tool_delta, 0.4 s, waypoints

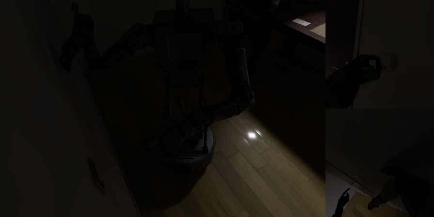R -361 437 663, 56 31 -77, -82 3 -58, 96, tips 15 -12 123, 21 106 124, 4 106 125, -13 107 122, -28 104 102. L -116 579 336, -90 40 -18, 12 62 77, 0, tips 32 -78 95, 29 -110 121, 5 -40 64, -10 -37 59, -22 -38 54. Camera 1694, -6 75 66, 100 8 0

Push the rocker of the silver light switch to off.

done
